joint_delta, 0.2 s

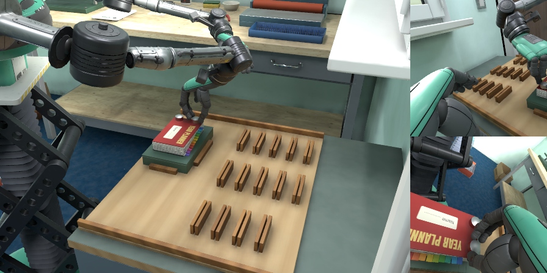R joints 77 21 -88 59 118 -87 -105, 472 -52 87, -3 3 -100, -75 66 4, 19, tips 15 30 124, 23 63 124, 6 66 125, -10 43 56, -22 42 51. L joints 62 39 -67 57 141 -60 -63, 574 129 137, -14 -61 -78, -55 71 -45, 96, tips 15 12 123, 21 -106 124, 4 -106 125, -13 -107 122, -28 -104 102. Torso joints 324. Base. Camera 446 -974 580, 5 86 -52, 100 -6 0

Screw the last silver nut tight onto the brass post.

R526408455385491393329501t500500500i501499501m500500500r500500500l501500500 L500501500503500501502500 T499
